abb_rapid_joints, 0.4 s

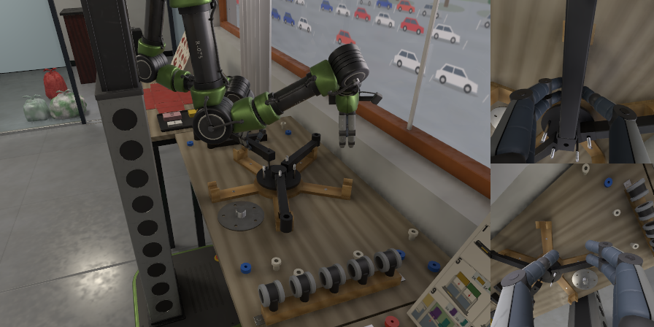R joints 24 -2 122 44 -104 111, 450 -299 292, 11 0 -99, -50 -87 -6, 40, tips 0 -29 145, 12 28 147, -12 28 146. L joints -39 -24 110 -33 -69 -116, 309 101 106, -6 0 -100, 95 31 -5, 21, tips 0 19 144, 12 -19 147, -12 -19 147. Torso joints 727. Base. Camera -82 -1074 740, 25 83 -50, 95 -31 -3
T_ROB_R: MoveAbsJ [24.5,-2.4,122.0,44.2,-103.7,110.7], vmax, fine, tool0;
T_ROB_R: g_MoveTo 39.6;
T_ROB_R: Set_thumb [0.0,-28.7,145.0];
T_ROB_R: Set_index [11.5,27.8,146.8];
T_ROB_R: Set_middle [-11.5,28.2,146.4];
T_ROB_L: MoveAbsJ [-39.1,-23.7,110.3,-33.3,-68.6,-115.9], vmax, fine, tool0;
T_ROB_L: g_MoveTo 21.0;
T_ROB_L: Set_thumb [0.0,18.9,144.0];
T_ROB_L: Set_index [11.5,-19.2,146.7];
T_ROB_L: Set_middle [-11.5,-19.2,146.6];
Set_torso [727.5];
Set_base [0.0,0.0,0.0];

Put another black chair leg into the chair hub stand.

T_ROB_R: g_MoveTo 39.5;
T_ROB_R: Set_thumb [0.0,-28.4,145.2];
T_ROB_R: Set_index [11.5,28.4,146.7];
T_ROB_R: Set_middle [-11.5,28.3,146.3];
T_ROB_L: MoveAbsJ [-39.1,-23.3,107.8,-33.8,-66.9,-114.6], vmax, fine, tool0;
T_ROB_L: g_MoveTo 6.3;
T_ROB_L: Set_thumb [0.0,-13.2,127.0];
T_ROB_L: Set_index [11.5,11.7,131.7];
T_ROB_L: Set_middle [-11.5,10.7,131.7];
